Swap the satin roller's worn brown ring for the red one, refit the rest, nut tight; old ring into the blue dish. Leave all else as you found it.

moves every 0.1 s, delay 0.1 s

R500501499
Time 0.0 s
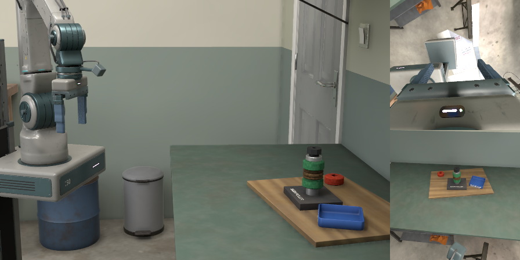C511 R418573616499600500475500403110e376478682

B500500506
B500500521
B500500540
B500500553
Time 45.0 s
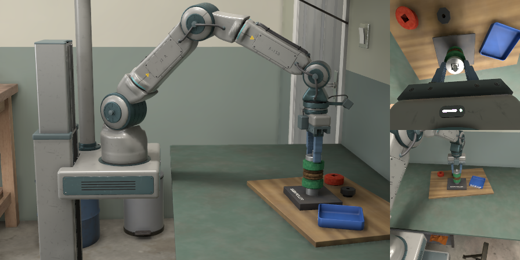C511 R580598632500600500515500401043e501505656

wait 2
R499497499500500500505
R498493499
R498483500
R497474501
R492472506
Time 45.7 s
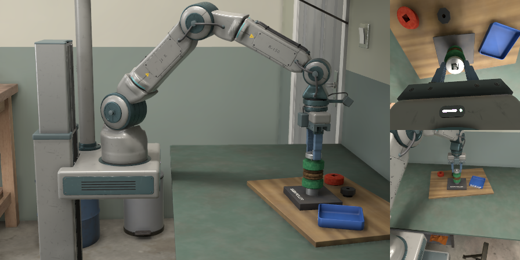C511 R580593632500600500515500401043e500504657

R483478513
R471491524
R462503532
R459517534
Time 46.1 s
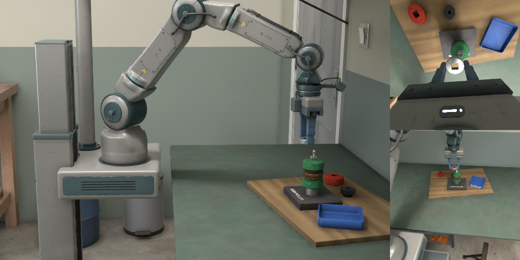C511 R571587639500600500515500401043e490495662

R462529532
R468541526
R474547520
R481552514
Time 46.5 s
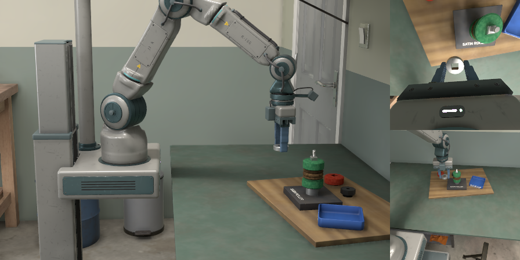C511 R557600651500600500515500401043e486491666

R488553510
R493548505
R496538502
R498527500
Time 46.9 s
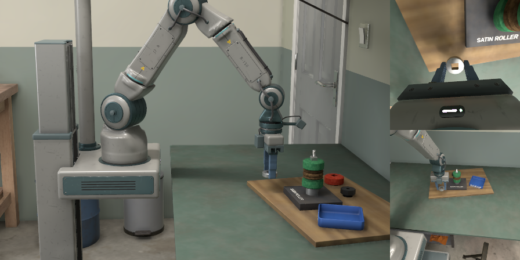C511 R553621654500600500516500401043e495497664

R499518499500500500521
R500509499
R499503500
hold
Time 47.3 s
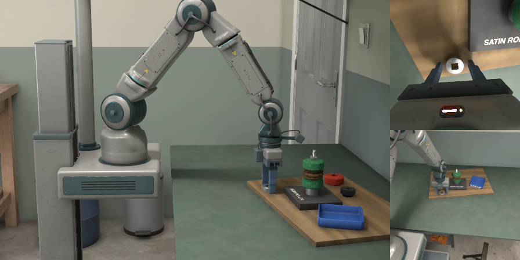C511 R553627654500600500515500401064e498500663

hold
hold
R499492499
R500481499500500500514
R503466497
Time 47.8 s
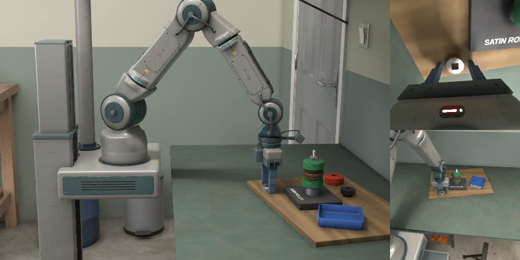C511 R553625654500600500516500401065e496498664

R506455494
R511449489
R517448484
R523452479501500500500
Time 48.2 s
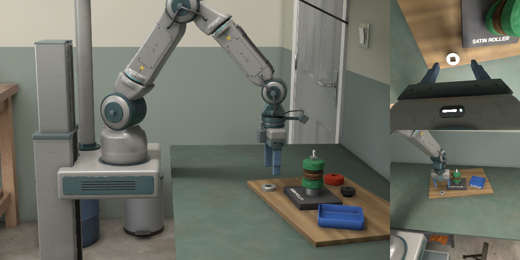C511 R556607652500600500516500401078e488493666

R528457475
R534466470
R537475467
R534488469
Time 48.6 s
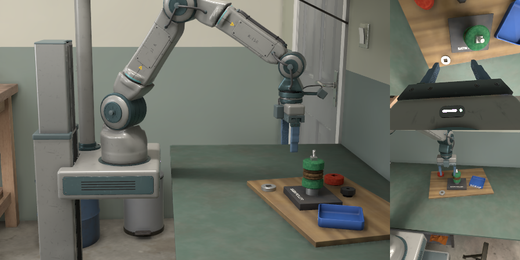C511 R569590641500600501515501401078e492497661

R528497474
R518502483
R509502491
hold
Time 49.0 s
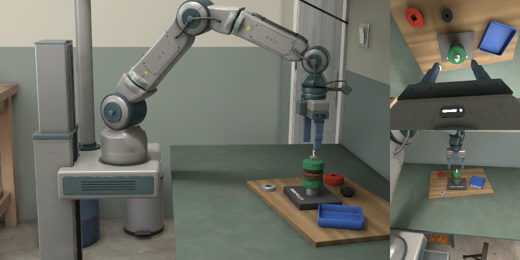C511 R580588632499600501515501401078e499503657

hold
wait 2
R499501500
R500504500
R500514500
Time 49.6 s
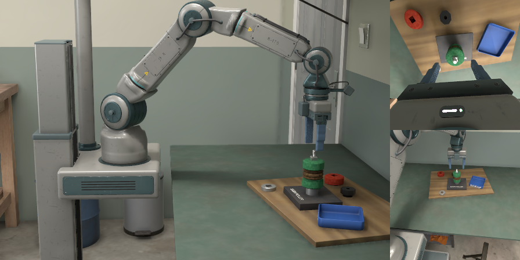C511 R580588632500600501515501401078e500503657

R499525500
R499531499
R499530499
R499522500
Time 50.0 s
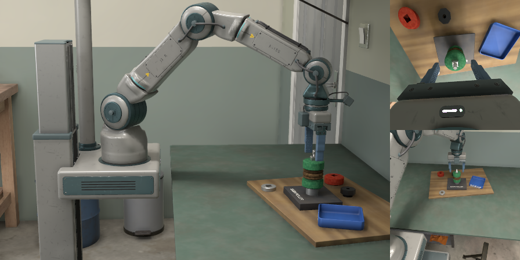C511 R580598632500600501515501401078e503507656

R499512500
R499504500
hold
hold
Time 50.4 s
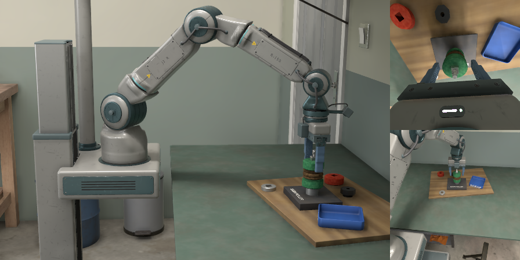C511 R580603632500600501515501401078e504507655

R499500500499500500476
hold
hold
hold
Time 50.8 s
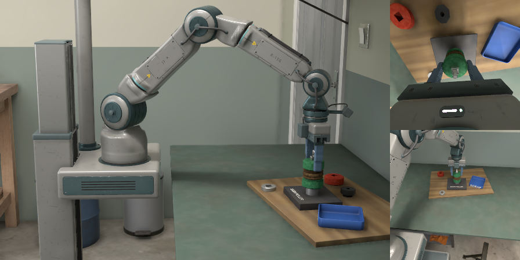C511 R580603632500600500515500401057e504507656

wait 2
R499499500500500500496
R499496500
R499488500
R499478500
R499468500500500499505
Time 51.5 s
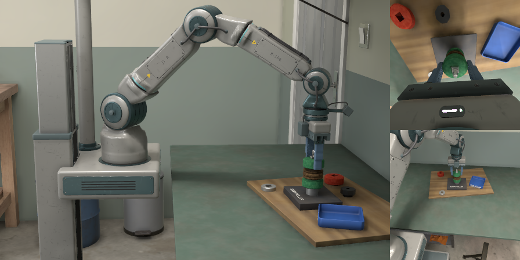C511 R580600632499600500515500401057e502506656

R499462501
R497465507
R496474516
R493490531
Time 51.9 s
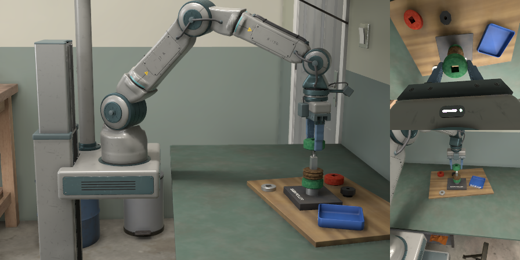C511 R580586634500600500515500401057e498501660

R490505543e492490514
R488520549e495493515
R489530547501500501500e501497515
R490538544e507501514
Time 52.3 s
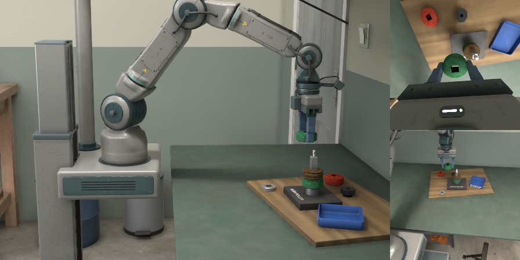C511 R576590651500600499515499401057e495497666

R491543539
R492548532
R493550525
R495548516
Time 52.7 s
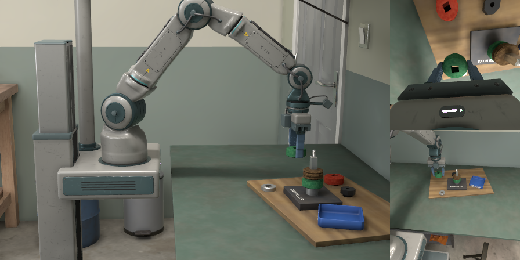C511 R572608666499600500516500401057e501500670

R497542508
R498533502
R499524500
R499513500
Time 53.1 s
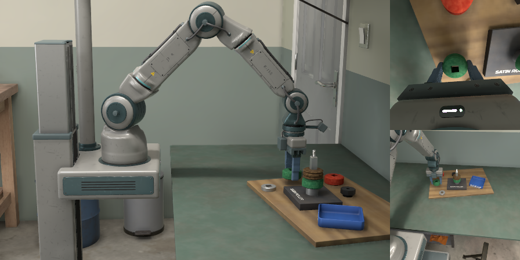C511 R572624670499600500515500401057e507506670

R499506500500500499521
hold
hold
hold
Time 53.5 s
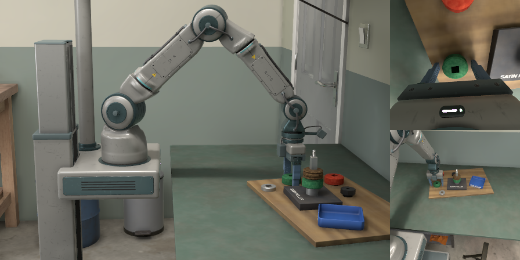C511 R571627670500600500515500401078e508507670

hold
hold
R499491499
R500480499
R500465498
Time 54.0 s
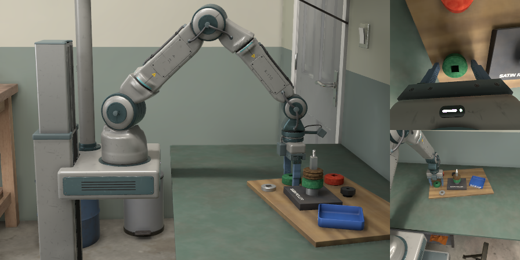C511 R572623670500600500515500401078e506505670

R500455496
R501447489
R503445482
R505449472
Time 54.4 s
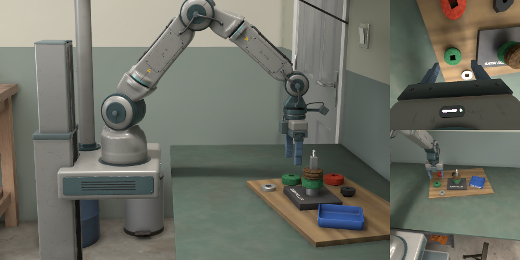C511 R572603666500600500515500401078e497498670

R507456464
R508465455
R510474450
R510486448
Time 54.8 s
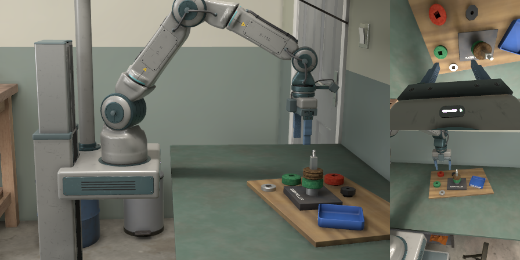C511 R576587649500600500515500401078e495497665

R510496450
R507504462
R504507475
R501506489
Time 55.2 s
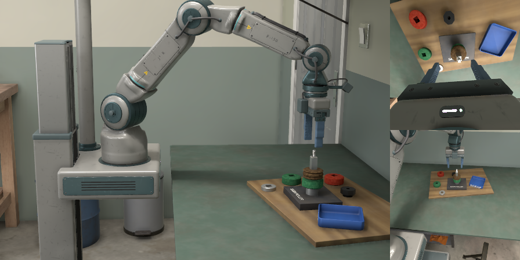C511 R580588633500600501515501401078e499503658

R499503496
hold
hold
hold
R499508500
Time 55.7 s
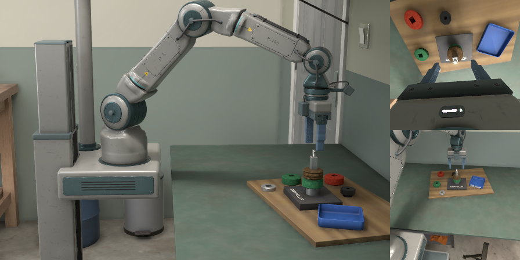C511 R580588632500600500515500401078e499503657

R499518500
R499531500
R499538500
R499538500
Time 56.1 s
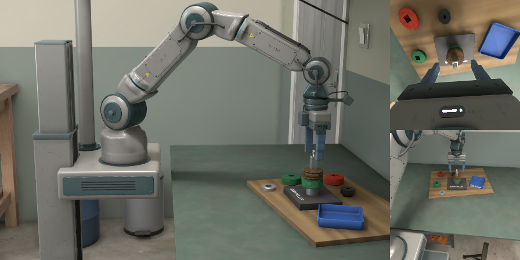C511 R580599632500600500515500401078e502506656

R499533499
R499522499
R499511500
R499503500
